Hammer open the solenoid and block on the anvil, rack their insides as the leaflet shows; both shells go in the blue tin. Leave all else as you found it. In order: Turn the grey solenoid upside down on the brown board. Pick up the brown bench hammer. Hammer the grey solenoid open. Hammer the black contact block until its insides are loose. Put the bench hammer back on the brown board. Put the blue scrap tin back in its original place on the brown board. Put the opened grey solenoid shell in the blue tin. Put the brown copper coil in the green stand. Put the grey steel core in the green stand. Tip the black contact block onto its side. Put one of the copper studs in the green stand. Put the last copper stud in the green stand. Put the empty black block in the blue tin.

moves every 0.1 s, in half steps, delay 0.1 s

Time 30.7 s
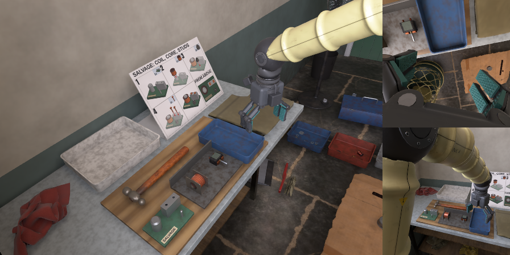C539 R545636419499600501592500540112e611520336

hold
R500496500
R500484500e500484500
R500470500e500468500
R498456499e500458500
R499448497e502456496
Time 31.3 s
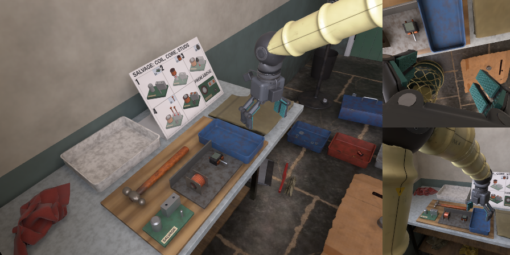C539 R545631419499600501592500540112e611517336

R500446500e502456495
R500458500e500460500
R500460500e500460500
R500462500e500460500
R500462500e499460502
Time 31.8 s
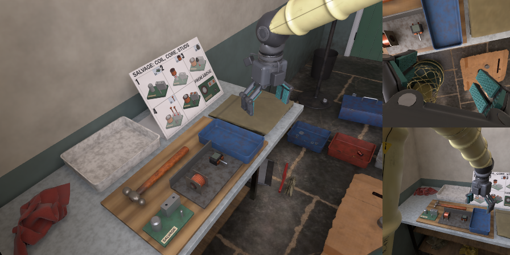C539 R545618419499600501592500540112e612505335

R500460500e500460500
R500460500e500460500
R498462499e500460500
R498466499e498460504
R500480500e498468505
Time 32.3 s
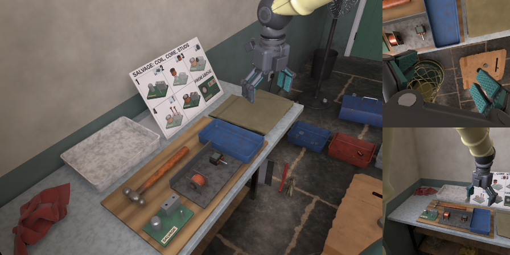C539 R545608419499600501592500540112e612494336

hold
hold
hold
hold
hold
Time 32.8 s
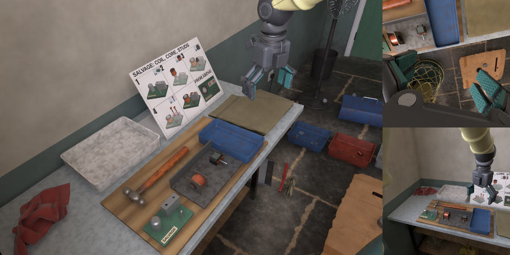C539 R545606419499600501592500540112e611490336

R498498499
R495500498499498502500
R483504494500496504500
R468508492499492508500e497504507
R455512488499488513500e495506511
R441516484499486517500e497506516
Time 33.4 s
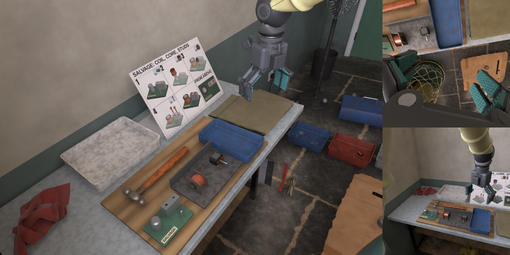C539 R541607418496600500590503543112e611491337

R430516480499484522500e499508522
R418516476499480526500e499510526
R408516471499478530500e499512530
R397514465500478533500e500514535
R392510462501478536500e501516538
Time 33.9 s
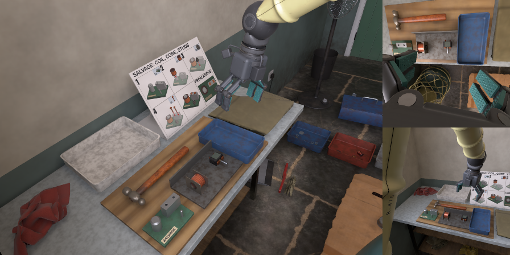C539 R524611413479598498581519556112e609493343

R389506459502480538500e499518541
R385500457506480540500e502520545
R384496455508482541500e503524547
R386488455508486541500e504528550
R392482458511490540500e505528553
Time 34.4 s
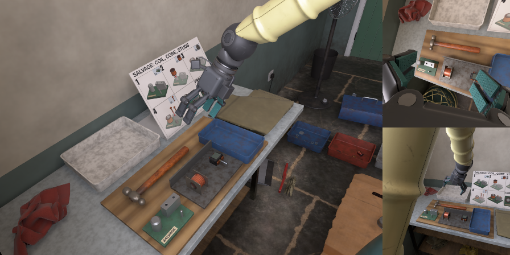C539 R490613401446584493556541572112e607498353

R400478459513494539500e506530555
R409478463514498537500e505534557
R419476466514500533500e506538560
R431478469515504524500e508540561
R442480472515508520500e507544562
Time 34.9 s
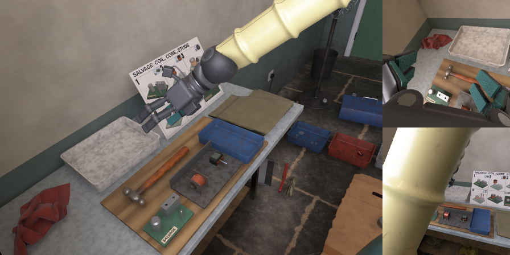C539 R466608391424565498538547579112e606506366

R455484478516510514500e507546562
R468488483515512507500e507548562
R481496485514516498500e507556567
R494504493513516491500e507556562
R506508501509514484500e508554556
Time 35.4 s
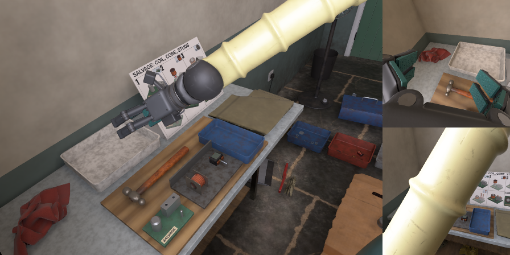C539 R453604385419556516542538582112e606516380

R516510507505514480500e506550551
R525514513503514475500e507548547
R533516515502512472500e507548543
R538518517500510471500e507546538
R543518517496510470500e508544536
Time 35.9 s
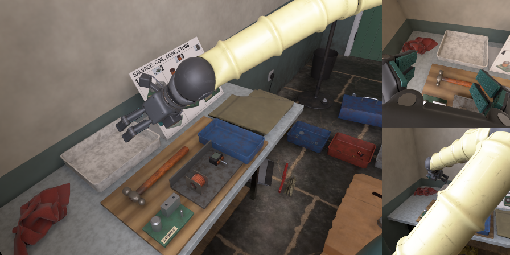C539 R458608387435571528559524577112e608530393

R546518514494508469500e507542534
R548516511492504470500e508540532
R548512506492502470500e507538527
R548510502491500472500e505536524
R547510499490498474500e505534522
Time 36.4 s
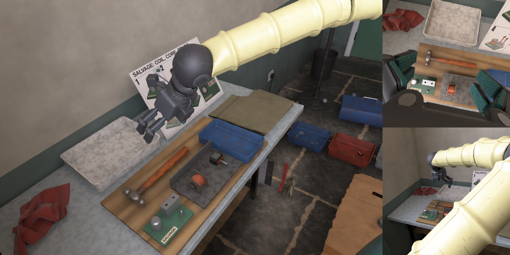C539 R472612390459587526568510573112e611542402

R545506498490496474500e504530520
R541504497489496475500e502528516
R536502494489496480500e502524514
R531500494490494482500e503520512
R528500497493494486500e502518510
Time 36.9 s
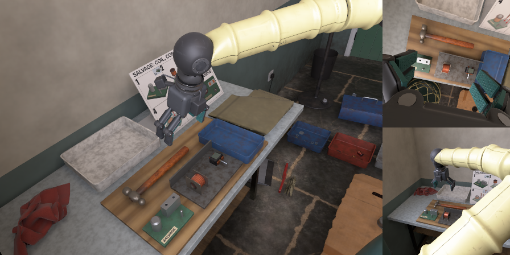C539 R484614389479597515566502575112e613550408

R521500498494496489500e501514507
R516498498495498491500e500510504
R510498498496498494500e498508504
R505500498498498495500
hold
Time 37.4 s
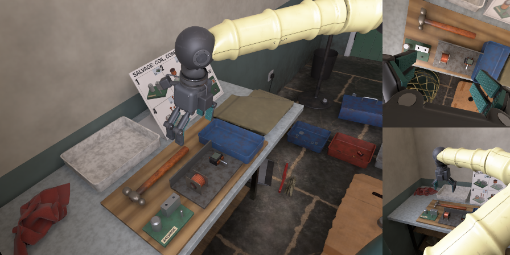C539 R490613388488599509563500578112e614554410

hold
hold
hold
R500520500500500500460
R499542497500500500460
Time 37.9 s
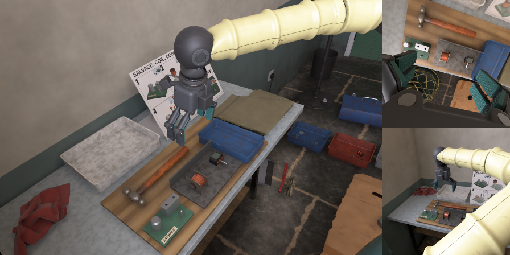C539 R490614388489599509563500578112e614554410

R498568499500500500460
R500584500499500502461
R501590498
R500584500
R501568498502500501500
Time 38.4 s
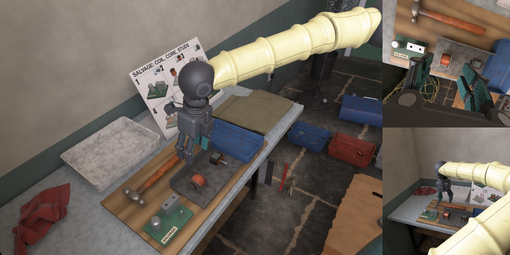C539 R490635388489599508563501578061e613562413

R501546498
R501522498
hold
hold
hold
R500500500
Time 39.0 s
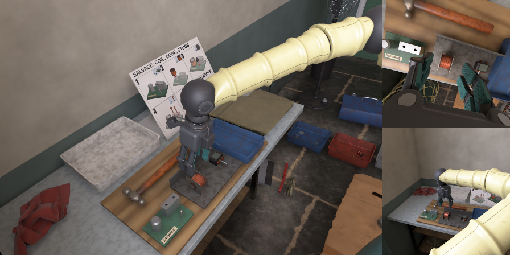C539 R490643388489599509563500578062e611566415

R500502500502500501500
R500512500508500510500
R501524498517502521500
R504534500525502531500e534510507
R504540500530500540500e540520509
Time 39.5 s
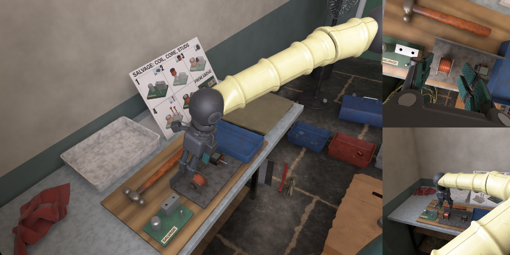C539 R490647388478596518563499577061e614566415

R503544497532500541500e528512506
R503542497532500541500e513498499
R502544496526498534500
R504548495519498526500
R503548499512500517500
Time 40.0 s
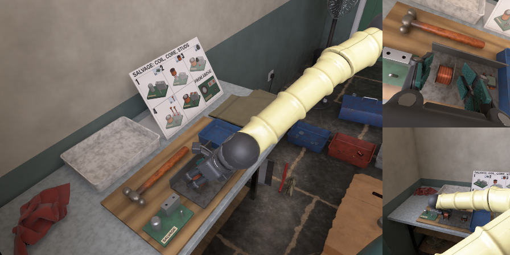C539 R491658388450577541563500578061e619570417

R501540498
R499526497
hold
hold
hold
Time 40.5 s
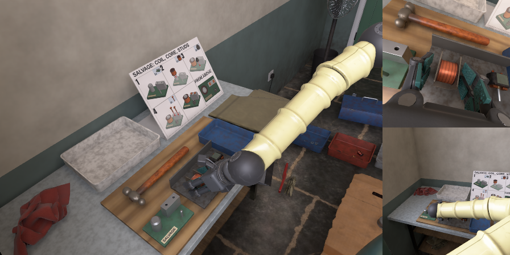C539 R491667388445570545563500578061e618578420

R500500500500500500460
R500500500500500500460
R500500500500500500460
hold
hold
R500500500500500500460
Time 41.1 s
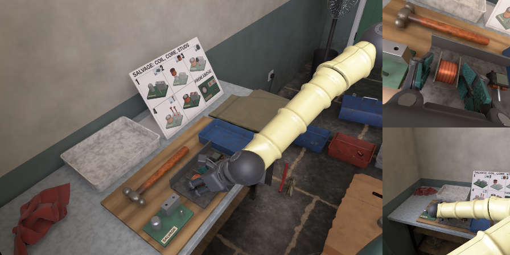C539 R491667388445570545563500578058e618578420

R500500500500500500490
R500500500500500500490
R500500500500500500490
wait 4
R503488503493512492500
R506478507483524484500e483466490
R507476510473534477500
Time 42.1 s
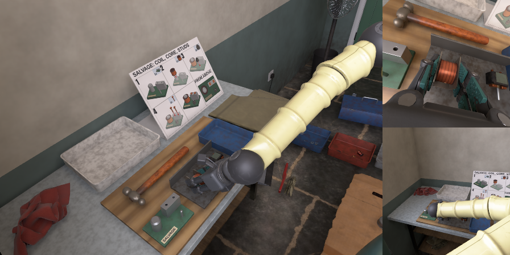C539 R492666388448573545566501575037e617577419

R512480512466542474500
R512482512460546473500e475482491
R512484512457550474500e481500498
R512490512453550479500
R510494511449548486500
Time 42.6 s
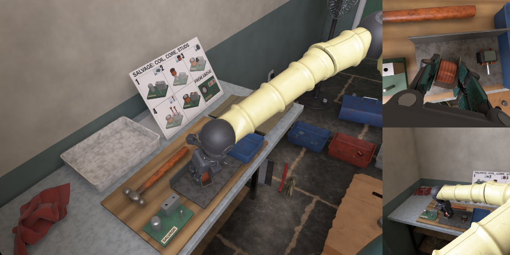C539 R495661392483594530590502543037e612571417

R511496514449550492500
R511496514448550494500
R509496513447550496500
R508498510447550496500
R510500511448550503500
